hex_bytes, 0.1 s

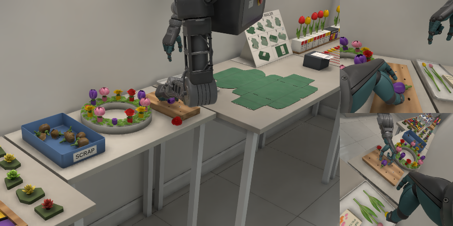R 55 671 2097, 21 94 28, -58 35 -74, 47, tips 15 4 124, 15 89 125, 7 43 74, -10 40 66. L 39 806 1880, 35 72 60, 87 0 -50, 28, tips 15 -17 124, 15 -76 125, 6 -44 73, -10 -40 65. Base. Camera 866, 2 43 90, 100 -4 0

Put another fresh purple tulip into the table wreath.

80080080080080080082F8008008008008008008008008008008008007FC801808800800800B368028218008027DE8008007FF81C80080380C800800800
